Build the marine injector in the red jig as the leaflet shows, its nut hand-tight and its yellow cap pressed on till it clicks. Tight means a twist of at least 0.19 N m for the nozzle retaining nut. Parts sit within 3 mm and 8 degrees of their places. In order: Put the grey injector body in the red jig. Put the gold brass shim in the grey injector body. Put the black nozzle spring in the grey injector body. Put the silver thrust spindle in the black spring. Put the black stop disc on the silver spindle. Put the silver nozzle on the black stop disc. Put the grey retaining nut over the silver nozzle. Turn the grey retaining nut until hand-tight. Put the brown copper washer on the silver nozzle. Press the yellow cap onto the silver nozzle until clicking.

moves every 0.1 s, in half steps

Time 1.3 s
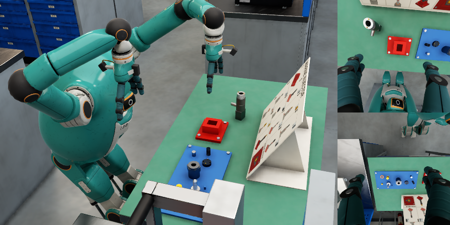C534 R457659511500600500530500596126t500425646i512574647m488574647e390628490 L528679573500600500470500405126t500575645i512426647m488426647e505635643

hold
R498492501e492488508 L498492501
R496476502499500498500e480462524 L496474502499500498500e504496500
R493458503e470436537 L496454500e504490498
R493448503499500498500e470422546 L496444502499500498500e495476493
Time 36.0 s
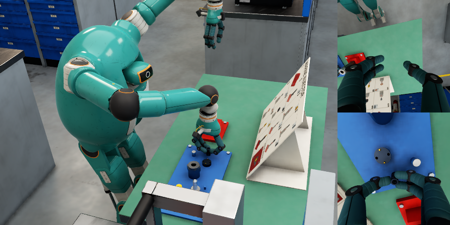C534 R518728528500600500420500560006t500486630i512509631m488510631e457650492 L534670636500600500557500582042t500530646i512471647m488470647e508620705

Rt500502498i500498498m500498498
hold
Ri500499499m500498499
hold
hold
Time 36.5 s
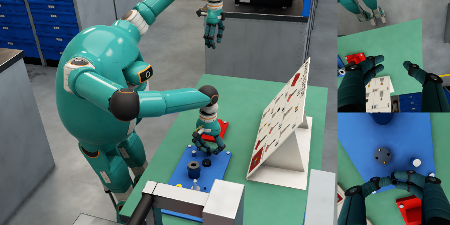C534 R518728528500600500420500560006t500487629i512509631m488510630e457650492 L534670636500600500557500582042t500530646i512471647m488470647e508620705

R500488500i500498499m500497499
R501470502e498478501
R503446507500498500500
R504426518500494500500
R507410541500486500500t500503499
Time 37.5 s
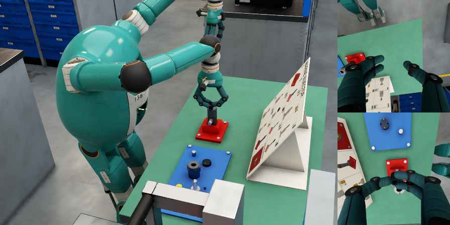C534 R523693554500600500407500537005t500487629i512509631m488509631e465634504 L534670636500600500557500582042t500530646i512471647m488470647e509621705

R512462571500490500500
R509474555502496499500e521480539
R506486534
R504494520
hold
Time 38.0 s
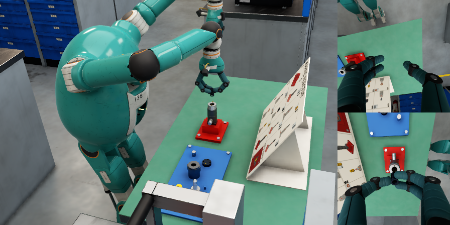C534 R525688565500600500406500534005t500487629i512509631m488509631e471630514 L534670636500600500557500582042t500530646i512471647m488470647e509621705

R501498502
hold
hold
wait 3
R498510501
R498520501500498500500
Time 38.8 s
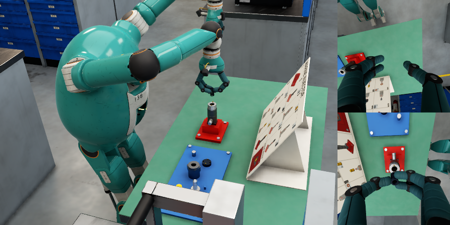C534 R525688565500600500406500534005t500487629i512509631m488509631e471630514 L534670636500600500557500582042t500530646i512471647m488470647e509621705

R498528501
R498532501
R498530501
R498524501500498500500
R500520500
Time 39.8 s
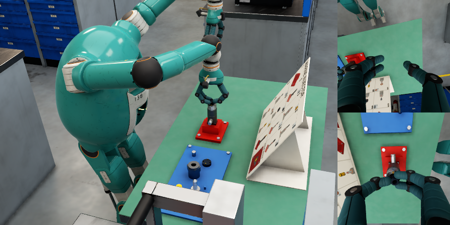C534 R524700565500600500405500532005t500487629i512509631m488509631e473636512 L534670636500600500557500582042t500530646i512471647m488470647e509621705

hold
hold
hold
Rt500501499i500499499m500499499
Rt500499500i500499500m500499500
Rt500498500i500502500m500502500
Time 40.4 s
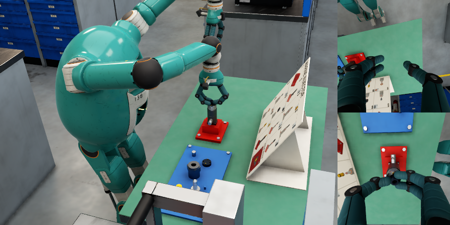C534 R524701565500600500405500532005t500487629i512509631m488509630e473637512 L534670636500600500557500582042t500530646i512471647m488470647e509621705

Rt500497500i500503500m500503500
Rt500497500i500505500m500505500
Rt500495501i500507500m500507500
Rt500497500m500505500
Rt500499500
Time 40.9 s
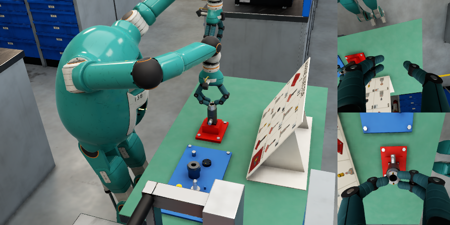C534 R524701565500600500405500532017t500481630i512515631m488516631e473637512 L534670636500600500557500582042t500530646i512471647m488470647e509621705

hold
hold
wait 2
R499490498t500499500i500501500m500501500
R498480495
R487480475
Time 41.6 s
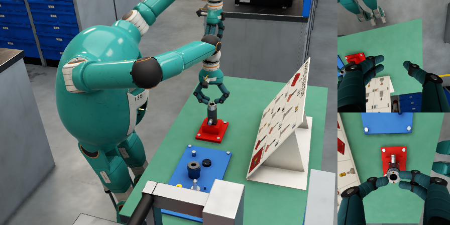C534 R524699565500600500405500532019t500481629i512518631m488517631e472636512 L534670636500600500557500582042t500530646i512471647m488470647e509621705

R475488452
R463506427
R454526411
R452544405
R455556408
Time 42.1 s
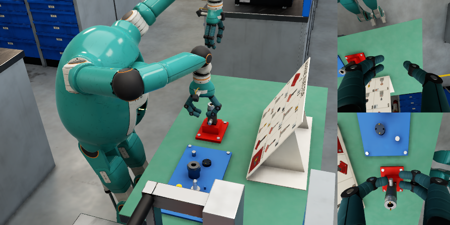C534 R514703545501600500405501532020t500481629i512518631m488518631e458637496 L534670636500600500557500582042t500530646i512471647m488470647e509621705

R462562423
R468562438e457520467
R476554456
R484544470
R490532483
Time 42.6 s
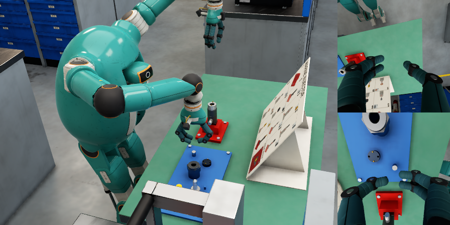C534 R506718529500600500405500532020t500481629i512518631m488518631e447644486 L534670636500600500557500582042t500530646i512471647m488470647e508621705

R496516491
R498506496
hold
hold
hold
hold
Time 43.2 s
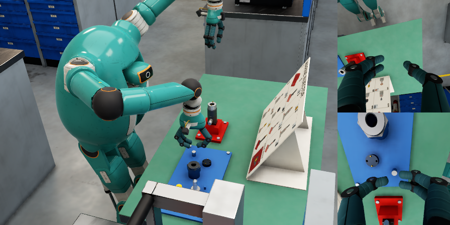C534 R505721528500600500405500532020t500481629i512518631m488518631e446645486 L534670636500600500557500582042t500530646i512471647m488470647e508621705

R502510499
R502524499
R500536500
R500538500
R500530500
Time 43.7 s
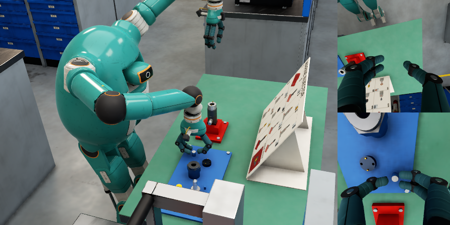C534 R505728528500600500405500533020t500481629i512518631m488518631e447648486 L534670636500600500557500582042t500530646i512471647m488470647e509621705

R500520500
R500510500
hold
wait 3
Rt500505500i500495500m500495500
hold
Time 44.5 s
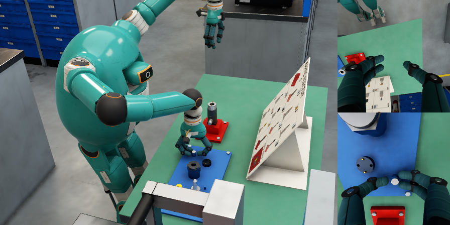C534 R505730528500600500405501533016t500483629i512516631m488516631e448649486 L534670636500600500557500582042t500530646i512471647m488470647e508621705

Rt500505500i500495500m500495500
Rt500504500i500494500m500495500
Ri500494500m500495500
Rt500503500i500494500m500495500
Rt500499499i500499499m500499499
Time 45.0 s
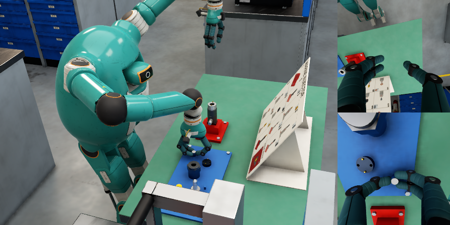C534 R505730528500600500405501533006t500487630i512509632m488511632e448649486 L534670636500600500557500582042t500530646i512471647m488470647e508621705

Rt500501498i500499498m500498498
Rt500503497i500498497m500497497
Rt500503498i500498498m500497498
Rt500503499i500498499m500496498
hold
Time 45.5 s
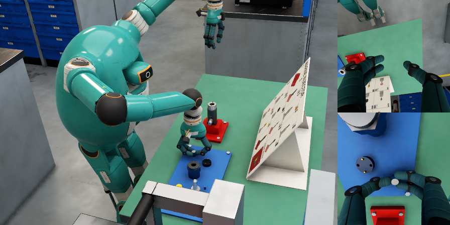C534 R505730528500600500405501533005t500488628i512509630m488511631e448649486 L534670636500600500557500582042t500530646i512471647m488470647e509621705

Rt500502500
Rt500501500
hold
R500492500
R502480499
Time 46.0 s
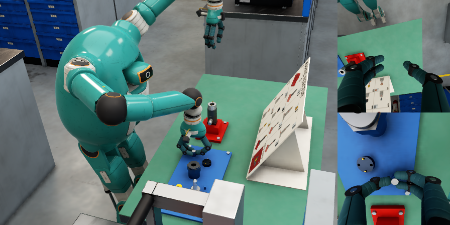C534 R505729528500600499405501533005t500487629i512509630m488510631e448649486 L534670636500600500557500582042t500530646i512471647m488470647e509621705

R503458503
R505432511501500502500
R514414531
R528408553e533454531
R539414573
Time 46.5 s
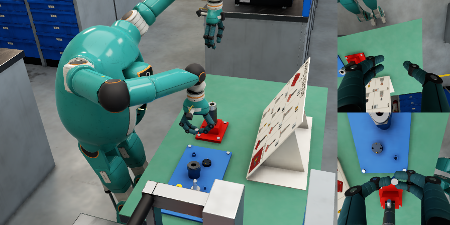C534 R510708536500600500405500532005t500487629i512509630m488510630e451640490 L534670636500600500557500582042t500530646i512471647m488470647e509621705

R547426586
R547442593
R547458591
R541470578499500498500
R532482562
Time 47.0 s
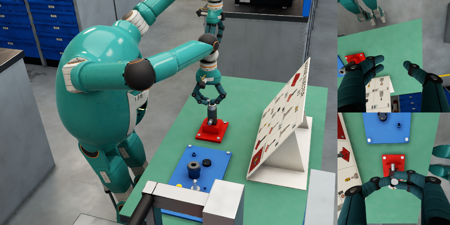C534 R522695560500600500405500532005t500487629i512509630m488510630e468634507 L534670636500600500557500582042t500530646i512471647m488470647e509621705

R524492544
R514498527
R507498512t500502499i500499500m500498499
hold
hold
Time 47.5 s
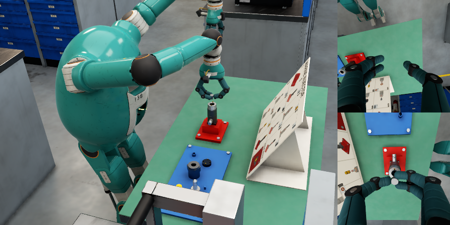C534 R525694565500600500405500532005t500487629i512510631m488510630e472634513 L534670636500600500557500582042t500530646i512471647m488470647e509621705

hold
R500502500
hold
hold
hold
R500508500
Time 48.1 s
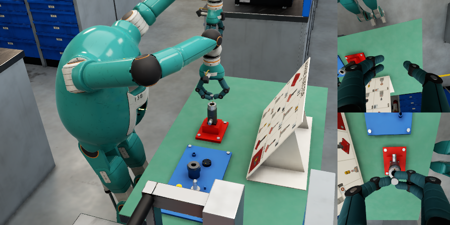C534 R525695565500600500405500532005t500487629i512510631m488510630e472634513 L534670636500600500557500582042t500530646i512471647m488470647e509621705

R499516503
R499518503
R500518500
R500518500
R500516500
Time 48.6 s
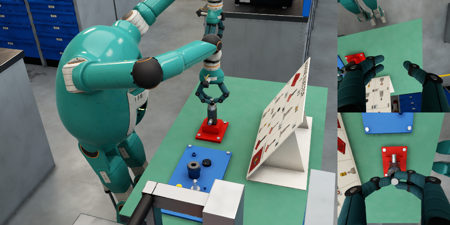C534 R525700565500600500405500532005t500487629i512510631m488510630e473636512 L534670636500600500557500582042t500530646i512471647m488470647e509621705

R500512500
R500510500
hold
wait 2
Rt500501500i500499500m500499500
Rt500499500i500499500m500499500
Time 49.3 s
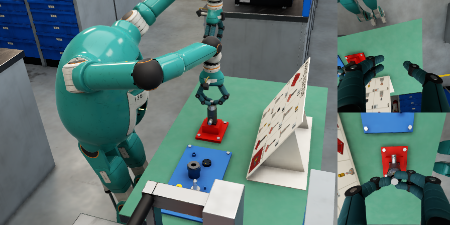C534 R525701565500600500405500532006t500487629i512510631m488510630e473637512 L534670636500600500557500582042t500530646i512471647m488470647e509621705

Rt500498500i500502500m500502500
Rt500497500i500503500m500503500
Rt500496500i500505500m500505500
Rt500496500i500507500m500506500
Rt500498500i500505500
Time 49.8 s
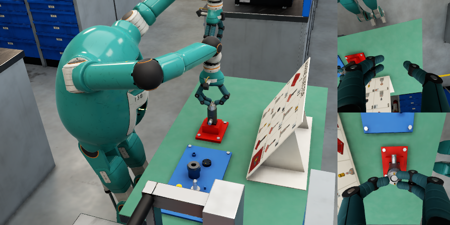C534 R525701565500600500405500532014t500482629i512514631m488514630e473637512 L534670636500600500557500582042t500530646i512471647m488470647e509621705

hold
hold
hold
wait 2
R500490500t500492500i500508500m500508500
R500482496t500489501i500511500m500511500
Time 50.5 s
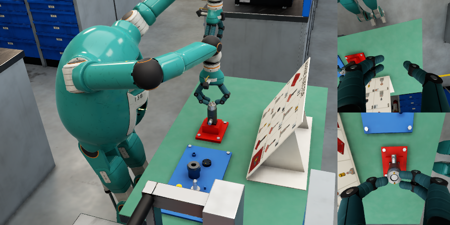C534 R525700565500600500405500532024t500479629i512520631m488520631e473637512 L534670636500600500557500582042t500530646i512471647m488470647e509621705

R497480477
R491486456e475488474
R486500429500498500500
R482514410500496500500
R482532399501494502500t500500499
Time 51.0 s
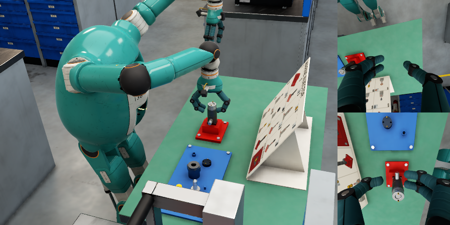C534 R521700547500600500405500530040t500471630i512528631m488528631e465636503 L534670636500600500557500582042t500530646i512471647m488470647e508620705

R482540399501492502500
R481550401500492500500
R483556407498492501500
R485560421498494501500
R489558435500496500500
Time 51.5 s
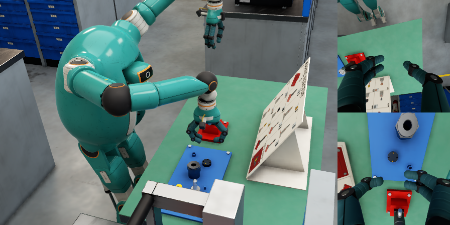C534 R517715523500600500403500524040t500471629i512528631m488528631e452644490 L534670636500600500557500582042t500530646i512471647m488470647e508620705

R492548453
R494536467
R496524480
R498516490
hold
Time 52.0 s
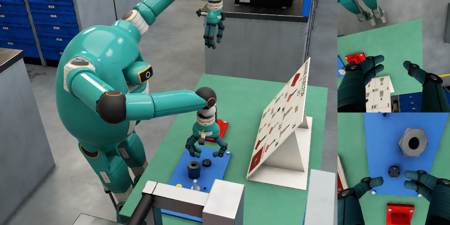C534 R515723516500600500403500523040t500471629i512528631m488528631e449648487 L534670636500600500557500582042t500530646i512471647m488470647e508620705

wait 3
R500500500
hold
hold
R500514500e503498503
R500528500
R500536500
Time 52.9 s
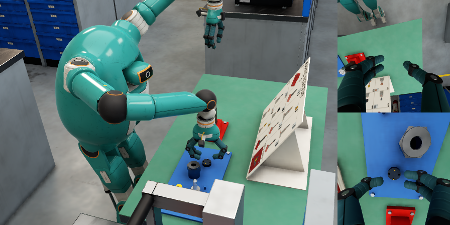C534 R515726516500600500403500523040t500471629i512528631m488528631e449649487 L534670636500600500557500582042t500530646i512471647m488470647e508620705

R500538500
R500528500
R500518500
R500510500500498500500
hold
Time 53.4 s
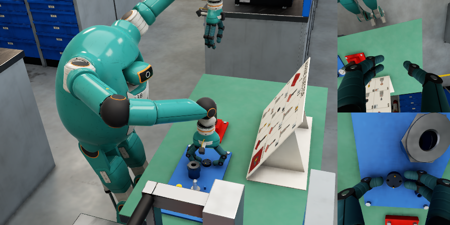C534 R515732516500600500403500523040t500471629i512528631m488528630e450652487 L534670636500600500557500582042t500530646i512471647m488470647e508620705

hold
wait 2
R499502498m500500501
Rt500504500i500496500m500496501
Rt500505500i500495500
Rm500495500
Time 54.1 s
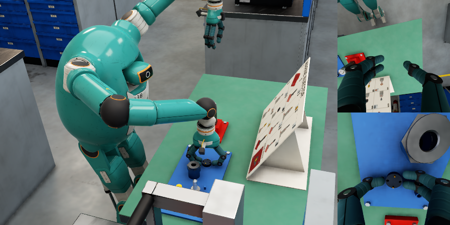C534 R515732516500600500403500523033t500475629i512524630m488525630e450652487 L534670636500600500557500582042t500530646i512471647m488470647e508620705

Rt500503500i500495500m500495500
Rt500502500i500495500
Rt500502500m500496500
Rt500503500i500496500m500501500
Rt500499500i500500501m500500501
Rt500501499i500499500m500499500
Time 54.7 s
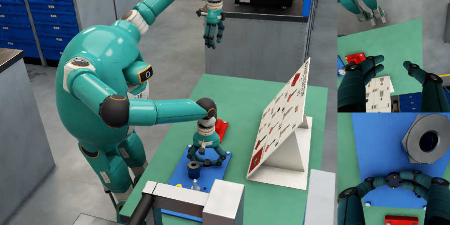C534 R515732516500600500403500523027t500477629i512520630m488521630e450652487 L534670636500600500557500582042t500530646i512471647m488470647e508620705

Rt500502498i500498499m500497499
hold
Rt500504499i500497499m500496499
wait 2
R502488499i500497499
R500472500500502500500
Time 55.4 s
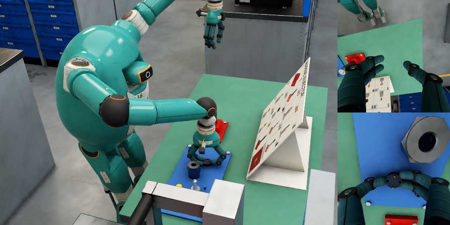C534 R515731516500600500403500523025t500477629i512519630m488520630e450652487 L534670636500600500557500582042t500530646i512471647m488470647e508620705

R501446508500510500500
R504426520500522500500
R508418538500546500500
R509422555500566500500
R510436563499576498500
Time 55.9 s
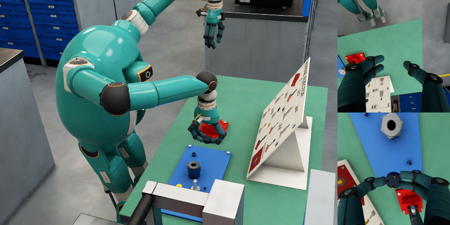C534 R517711525500600500419500559025t500477629i512519630m488520630e452643490 L534670636500600500557500582042t500530646i512471647m488470647e508620705

R510448563499580498500e528464529
R511458565502580499500e532466534
R512462567502580499500e533470536
R514464571500582500500e536472541
R514468577500578500500e536470547
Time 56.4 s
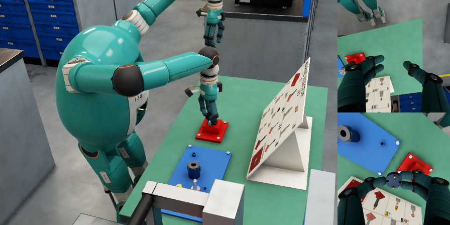C534 R521700544499600500483500599025t500477629i512519630m488520630e461634499 L534670636500600500557500582042t500530646i512471647m488470647e509621705

R515472583501566497500e538474551
R515478583501554497500
R512486571500532500500
R510490557500514500500
R507496536
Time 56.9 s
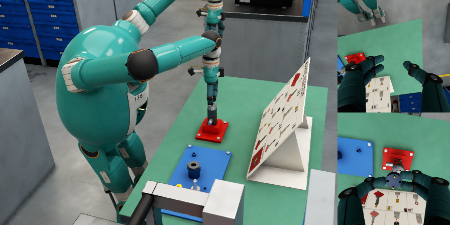C534 R524695564500600500517500598025t500477629i512519630m488520630e470629512 L534670636500600500557500582042t500530646i512471647m488470647e509621705

R504498520
hold
R501500502
R500500500
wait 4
R500510500
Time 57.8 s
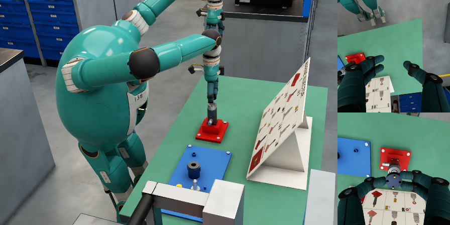C534 R524695565500600500517500599025t500477629i512519630m488520630e471629514 L534670636500600500557500582042t500530646i512471647m488470647e509621705

R498522501
R498526501
R501524502
R501520502
R500516500
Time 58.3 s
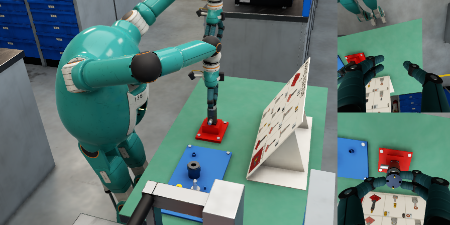C534 R524701566500600500517500598025t500477629i512519630m488520630e472632514 L534670636500600500557500582042t500530646i512471647m488470647e509621705

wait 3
Rt500502500i500498500m500498500
Rt500500501i500500501m500500501
R500502500t500498500i500502500m500502500
Rt500497500i500503500m500503500
Rt500496500i500504499m500504499
